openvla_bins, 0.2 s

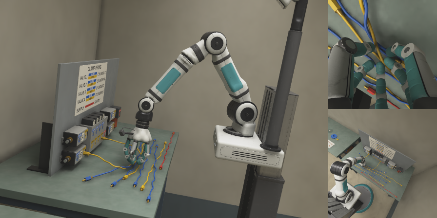R -127 229 1526, -19 98 5, 29 1 96, 22, tips 0 -35 147, 23 -8 147, 9 6 147, -9 7 148, -23 -7 147. Base. Camera 565, 15 -97 -19

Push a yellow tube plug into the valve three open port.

137 134 128 128 128 128 12 128 128 128 128 128 128 128 128 128 128 128 128 128 128 128 128 128 128
